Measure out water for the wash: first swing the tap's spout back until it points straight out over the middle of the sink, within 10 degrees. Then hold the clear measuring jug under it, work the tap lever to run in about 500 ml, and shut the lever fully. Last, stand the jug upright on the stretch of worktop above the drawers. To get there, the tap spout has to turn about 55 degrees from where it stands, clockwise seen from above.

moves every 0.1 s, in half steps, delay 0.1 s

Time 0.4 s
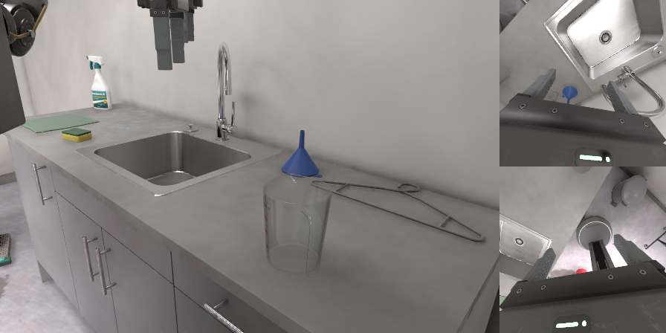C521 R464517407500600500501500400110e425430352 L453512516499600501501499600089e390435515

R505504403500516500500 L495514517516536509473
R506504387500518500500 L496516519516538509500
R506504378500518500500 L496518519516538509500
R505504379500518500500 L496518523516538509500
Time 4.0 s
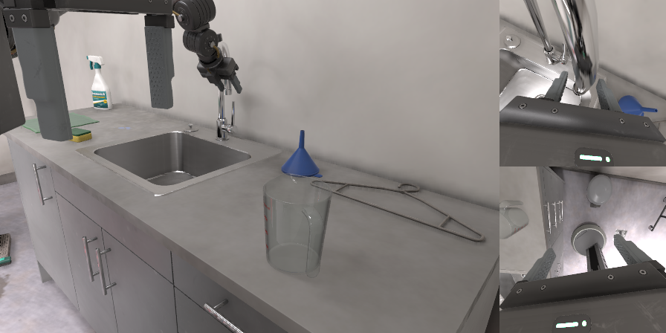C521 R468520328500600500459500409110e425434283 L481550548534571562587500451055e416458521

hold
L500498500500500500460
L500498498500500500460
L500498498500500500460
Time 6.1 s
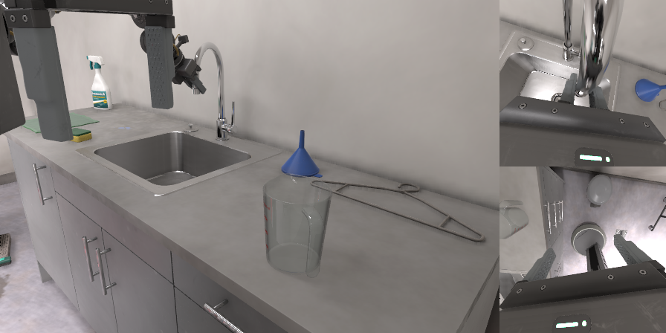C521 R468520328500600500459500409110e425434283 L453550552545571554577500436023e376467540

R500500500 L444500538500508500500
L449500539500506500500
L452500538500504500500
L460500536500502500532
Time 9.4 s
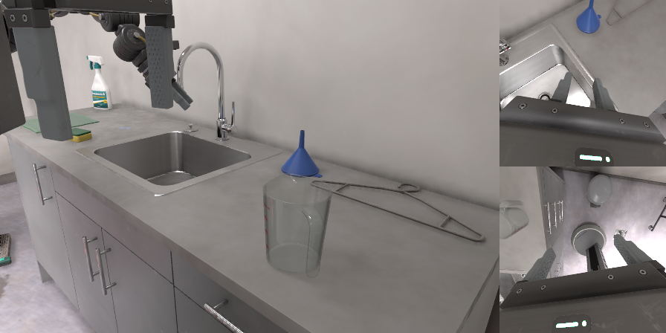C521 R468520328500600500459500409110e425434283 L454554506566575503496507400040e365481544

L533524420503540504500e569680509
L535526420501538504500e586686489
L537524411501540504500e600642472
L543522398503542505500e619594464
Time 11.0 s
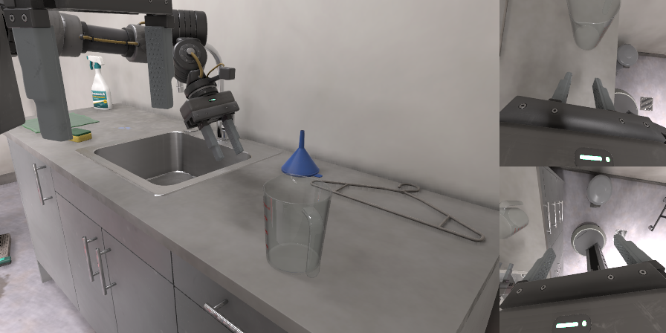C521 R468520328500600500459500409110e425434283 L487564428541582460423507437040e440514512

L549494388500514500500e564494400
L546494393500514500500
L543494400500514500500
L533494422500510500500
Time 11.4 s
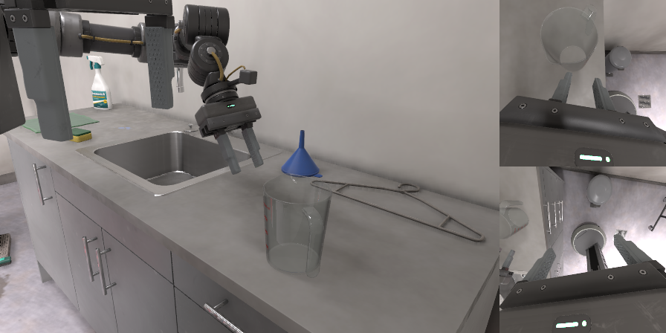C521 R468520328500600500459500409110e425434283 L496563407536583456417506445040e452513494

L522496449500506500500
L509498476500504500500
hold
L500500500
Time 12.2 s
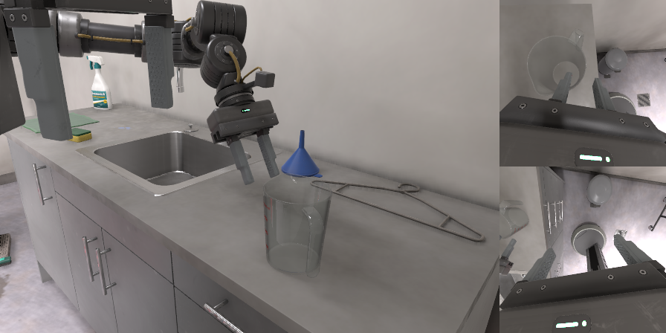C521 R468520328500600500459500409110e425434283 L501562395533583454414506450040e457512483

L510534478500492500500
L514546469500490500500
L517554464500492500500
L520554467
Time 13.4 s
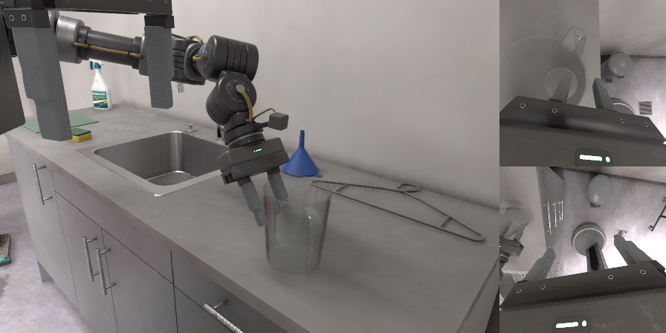C521 R468520328500600500459500409110e425434283 L507577386536583457417506444036e459521473

hold
hold
hold
L498498498
L500490498
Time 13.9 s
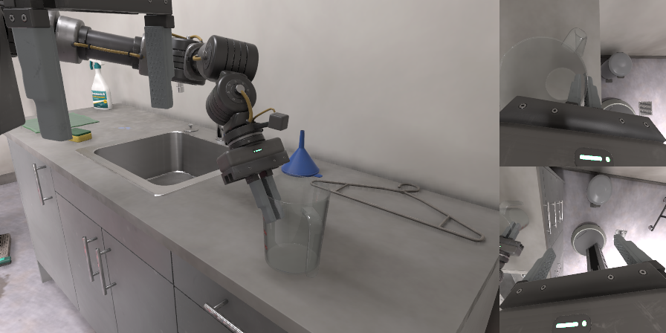C521 R468520328500600500459500409110e425434283 L507577386536583457418506444008e459521473

L500480500
L500466500
L498460500
L498460500
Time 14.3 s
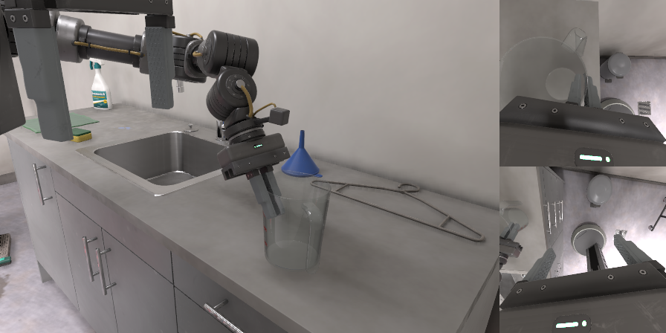C521 R468520328500600500459500409110e425434283 L507574386535583457418506444008e459519473

L500468500
L500482500
hold
hold
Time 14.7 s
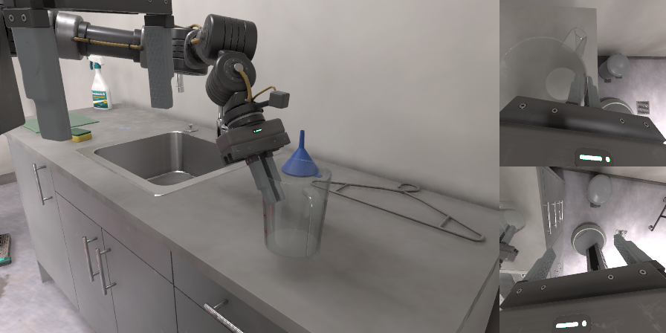C521 R468520328500600500459500409110e425434283 L507568386535583457418506444008e460515472

L500500500500500498500
hold
hold
L494498513500496500500
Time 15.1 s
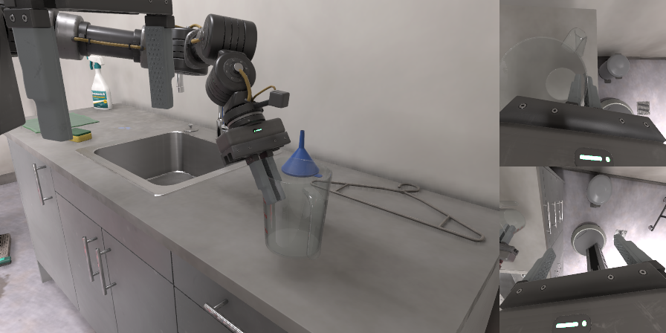C521 R468520328500600500459500409110e425434283 L507568386536583456418506444008e460516473

L489498529500490500500
L481498557500480500500
L471498581500472500500
L465498603502464500500e477488578
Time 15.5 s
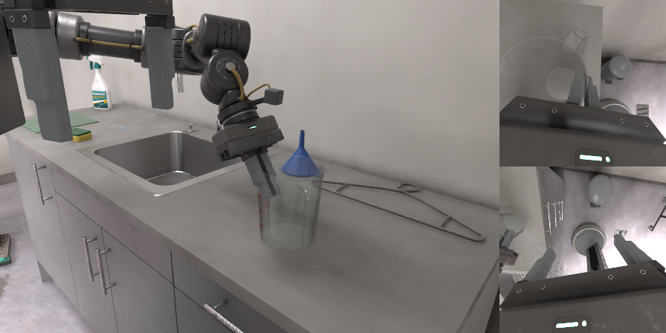C521 R468520328500600500459500409110e425434283 L504568395540583461424506435008e457516480

L461498612502460500500e475468578
L460498616500458500500e471452579
L458500616500458500500e468442576
L458500616500458500500e469426571
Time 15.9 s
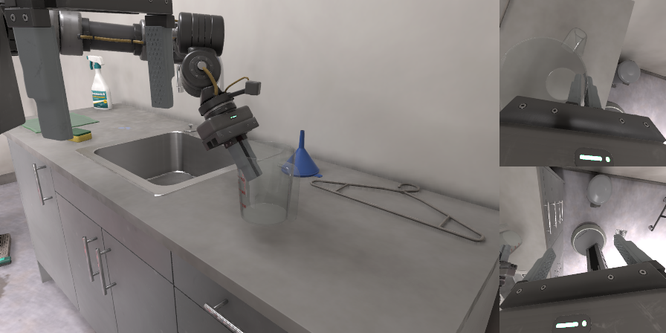C521 R468520328500600500459500409110e425434283 L497568413548582471441506419008e454512491

L458500618502456500500e469428557
L457500621502456500500e467428551
L458498618502458500500e465432548
L456500619500458502500e464438544
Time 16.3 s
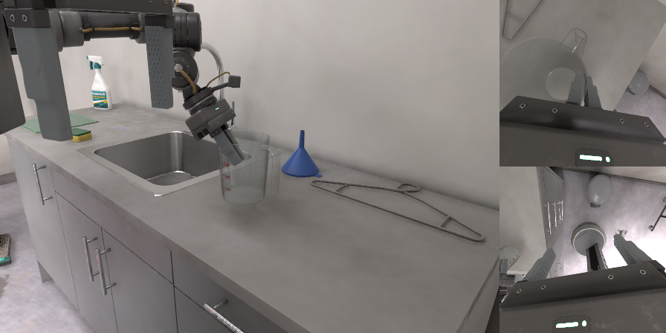C521 R468520328500600500459500409110e425434283 L490568435555582485466506406008e447499503

L456498619500456502500e461438542
L456500619502456502500e462442536
L457498621502456500500e458448537
L456498619502458500500e455464540
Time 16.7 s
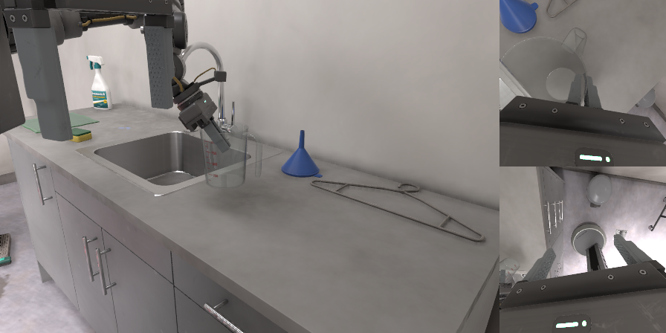C521 R468520328500600500459500409110e425434283 L481568457556583501493506400008e440488512

L456498619502458500500e453470540
L454500617502458502500e451472540
L454500619502456502500e446480545
L454500617500456500500e438494549
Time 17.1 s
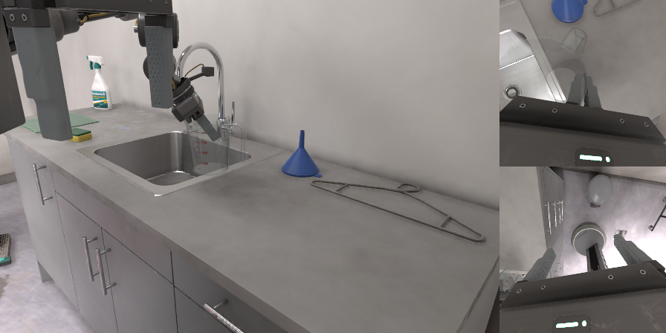C521 R468520328500600500459500409110e425434283 L473568479554583516520506402008e431482520

L454498617502456500500
L452498618502458500500
L452500618502458502500
L452502618500458502500
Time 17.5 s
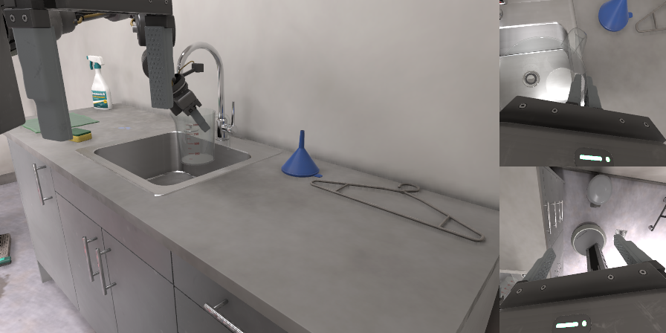C521 R468520328500600500459500409110e425434283 L464568501548583530546506412008e418482530

L454508615502458500500
L458528606502466500500
L466550594502476500500
L474572576500486500500
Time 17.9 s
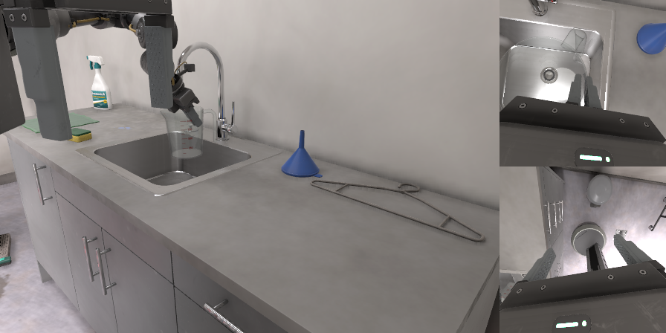C521 R468520328500600500459500409110e425434283 L455573524538583541568506427008e399492541

L482586563500494500500
Re500500498 L484594554e444560517
L486596552e445556513
L486596554e453544509
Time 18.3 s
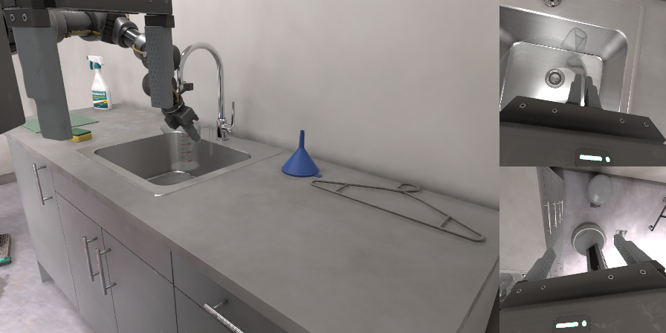C521 R468520328500600500459500409110e425434283 L453588534536583542570506429008e390499544

L488592553e466532505
L489586547e482526500
L491576536
L494560522
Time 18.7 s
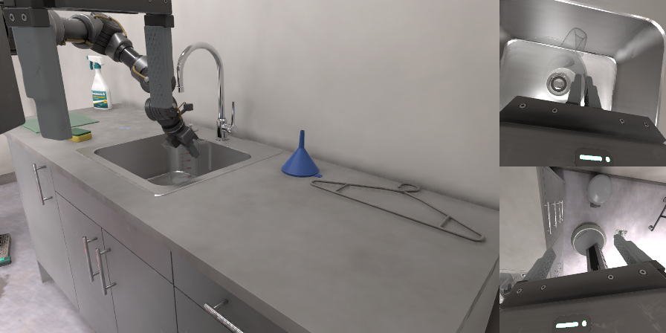C521 R468520328500600500459500409110e425434283 L450607545536583543570506429008e383508545

L498548509
L500540500
L500538500
L500534498
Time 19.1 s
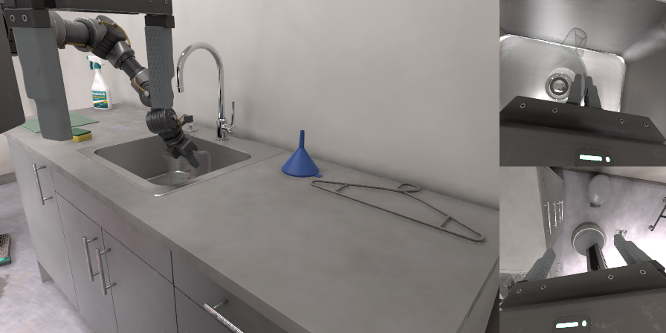C521 R468520328500600500459500409110e425434283 L449614547537583542570506428008e386510545

L500530498500500502532
L500518498
hold
hold
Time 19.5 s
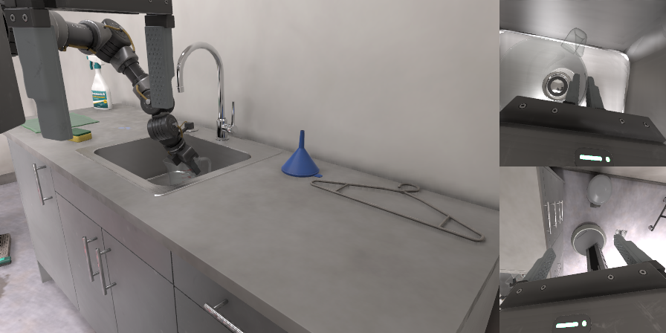C521 R468520328500600500459500409110e425434283 L450619547536583542570506428028e389512543

hold
hold
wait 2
L495488495
L489474488
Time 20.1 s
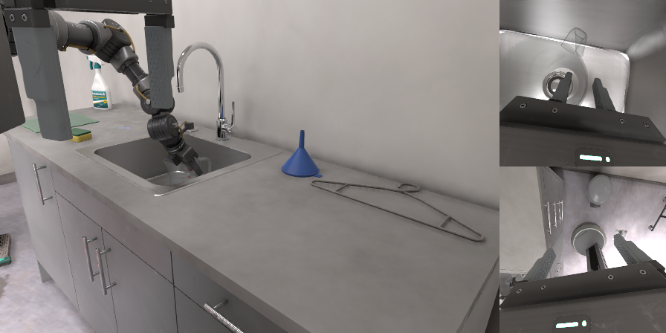C521 R468520328500600500459500409110e425434283 L449619547536583542570506428040e389512544

L479452476
L476432470500498498496
L488414482500490498500
L509406506500480498500
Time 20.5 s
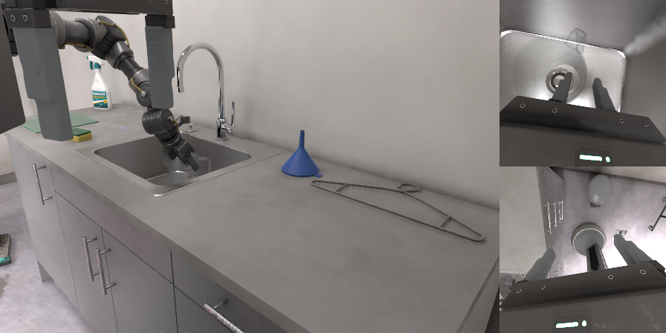C521 R468520328500600500459500409110e425434283 L446610542536583543570506429037e382508545

L538408535499470496500
L558414558499464496500
L570418568499462496500
L573418571499464496500
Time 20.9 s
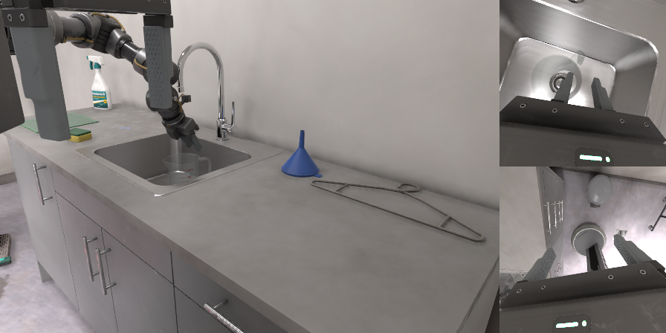C521 R468520328500600500459500409110e425434283 L451595547532582547580503440036e384506545

L573416569499468496500
L570416568500474498500
L572416567502480498500
L570420566502486498500
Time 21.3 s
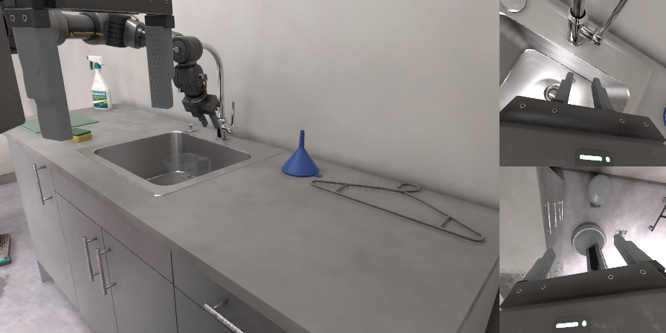C521 R468520328500600500459500409110e425434283 L465580560523582552591501458036e395502543

L568430564502488498500
L559446562500490500500
L546478556
L532510549502498500500
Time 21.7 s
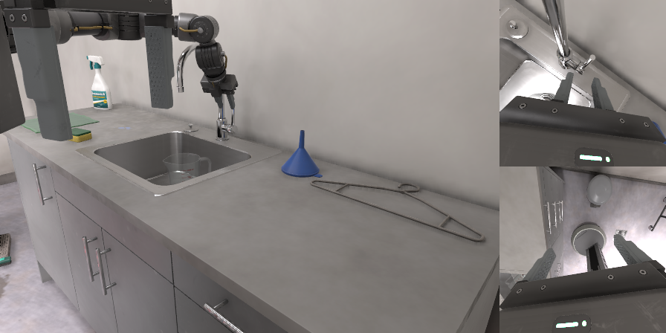C521 R468520328500600500459500409110e425434283 L477566572519582554594500466036e405498539

L521536543
L515546536
L510544531
L509534523
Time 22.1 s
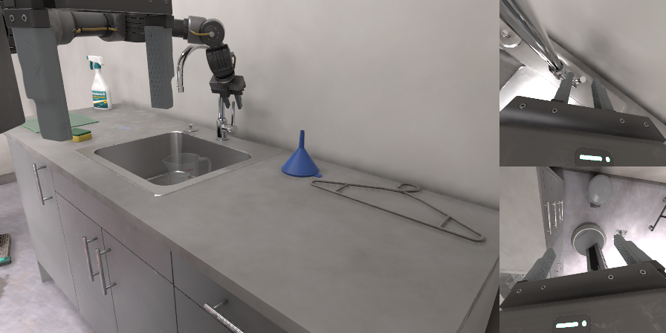C521 R468520328500600500459500409110e425434283 L482570581518582554594500467036e410500536

L504520511
hold
hold
L498498500500500500464
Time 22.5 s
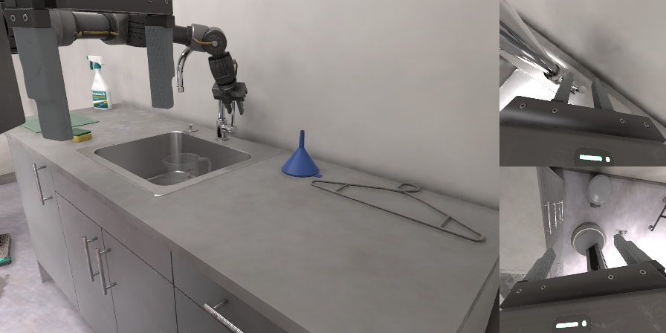C521 R468520328500600500459500409110e425434283 L483575584519582554594500467036e412502536

hold
hold
hold
L504500497500500498500
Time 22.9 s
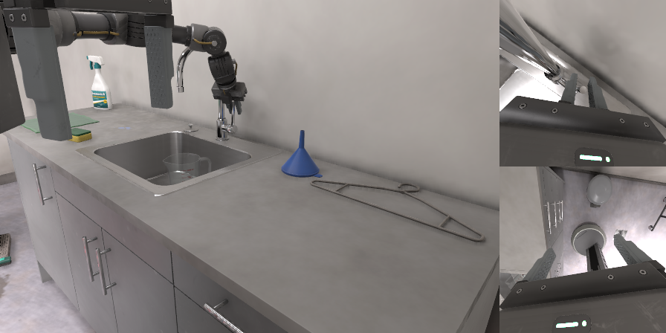C521 R468520328500600500459500409110e425434283 L483575584518582554594501467016e412502536

hold
hold
hold
L503498493505500485500
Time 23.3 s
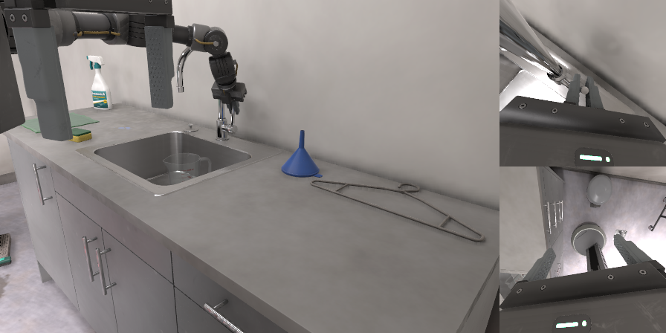C521 R468520328500600500459500409110e425434283 L482575584516582555595504468012e413502535

L500498490512500477500
L497498486520502469500
L495498485524502465500
L495498483527502462500
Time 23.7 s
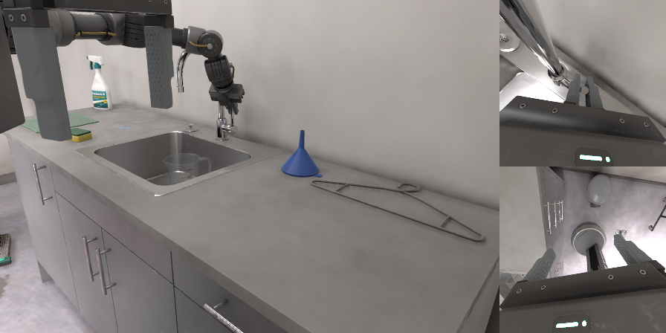C521 R468520328500600500459500409110e425434283 L481575583523574564595499468012e405503539

L494500481527502460500
L494502481527504460500e445510519
L495504483527504462500
L497504482524504465500
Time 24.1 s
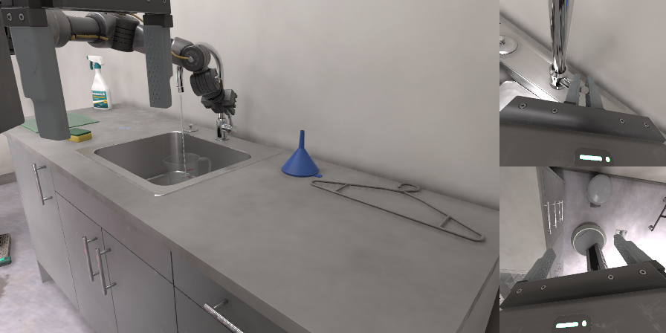C521 R467520328500600500459500409110e425434283 L478575580534557575593489466012e398505541

L497504486518504470500
L502504489508504478500
L505502493501504485500
hold
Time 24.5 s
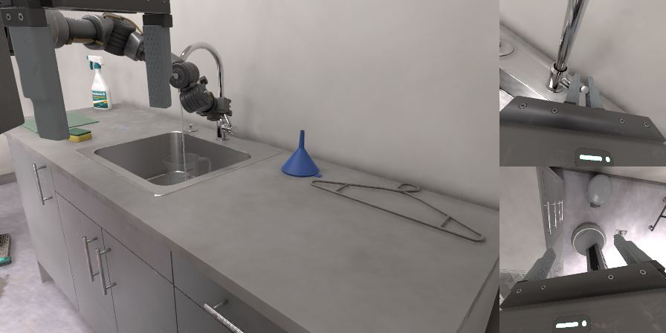C521 R467520328500600500459500409110e425434283 L476575578541539582591481463012e395507542

hold
hold
hold
hold
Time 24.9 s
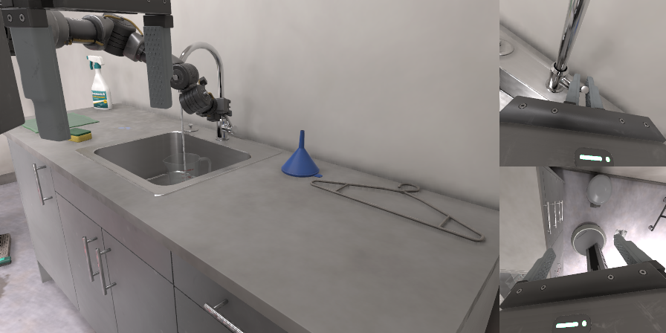C521 R468520328500600500459500409110e425434283 L476575578541539582591481464012e395508542

hold
hold
hold
hold
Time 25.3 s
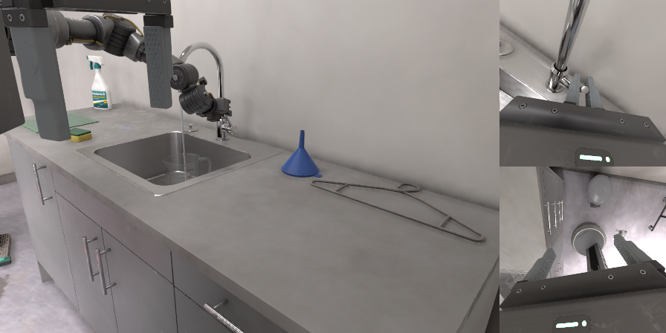C521 R468520328500600500459500409110e425434283 L476575578541539582591481463012e395508542

hold
hold
hold
hold
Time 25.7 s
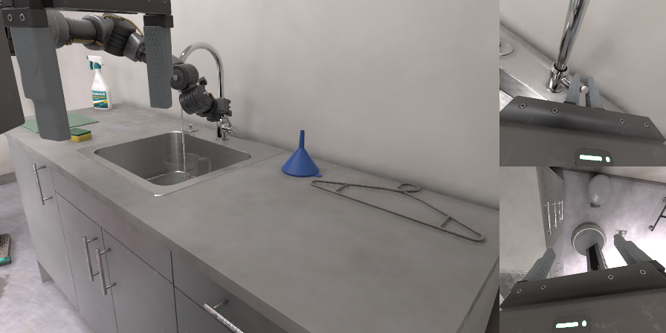C521 R468520328500600500459500409110e425434283 L476575578541539583591481463012e395508542

hold
hold
hold
hold
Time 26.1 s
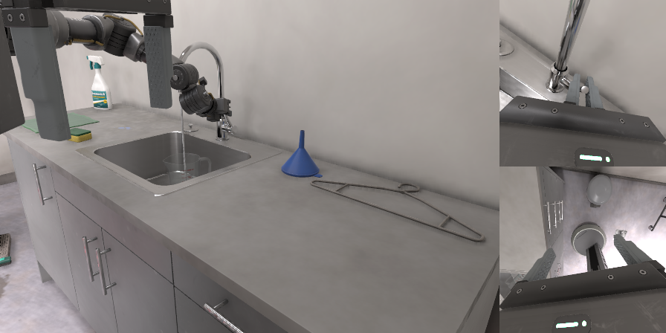C521 R468520328500600500459500409110e425434283 L476575578541539583591481463012e395508542

hold
hold
hold
hold
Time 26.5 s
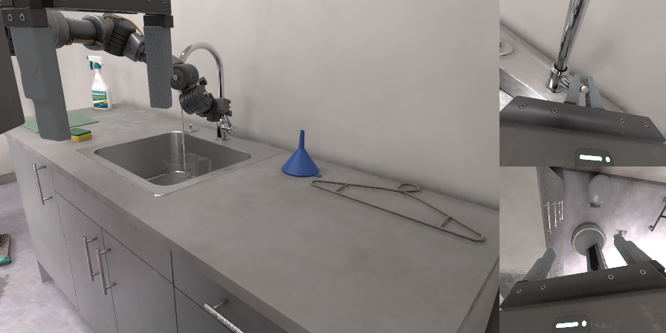C521 R468520328500600500459500409110e425434283 L476575578541539583591481464012e395508542

hold
hold
hold
hold
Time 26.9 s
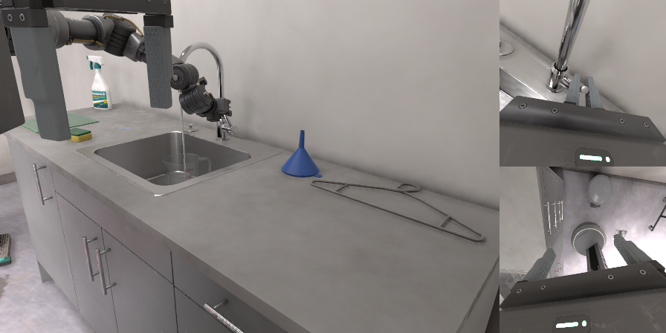C521 R468520328500600500459500409110e425434283 L476575578541539583591481464012e395508542

hold
hold
hold
hold
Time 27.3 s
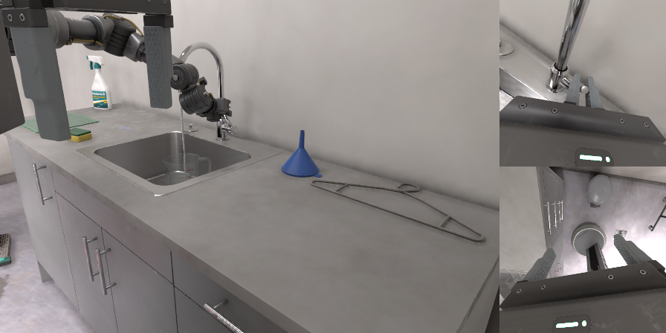C521 R468520328500600500459500409110e425434283 L476575578541539583591481464012e395508542

hold
hold
hold
hold
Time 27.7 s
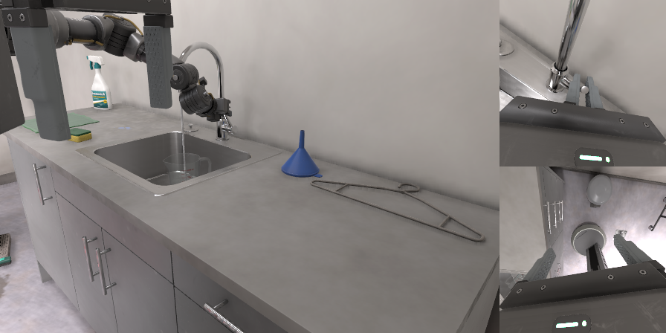C521 R468520328500600500459500409110e425434283 L476575578541539583591481464012e395508542

hold
hold
hold
hold
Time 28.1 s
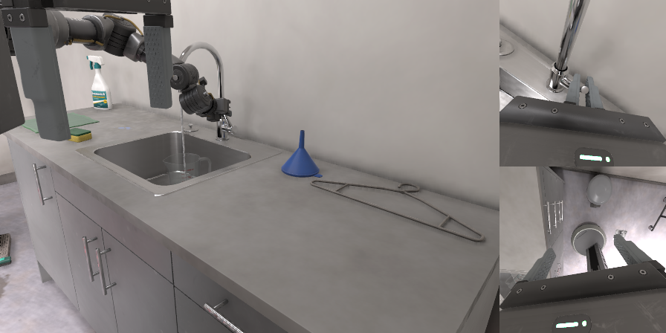C521 R468520328500600500459500409110e425434283 L476575578541539583591481464012e395508542

hold
hold
hold
hold
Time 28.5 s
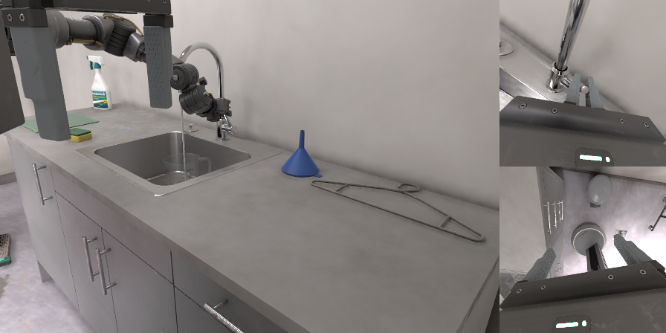C521 R468520328500600500459500409110e425434283 L476575578541539583591481464012e395508542

hold
hold
hold
hold
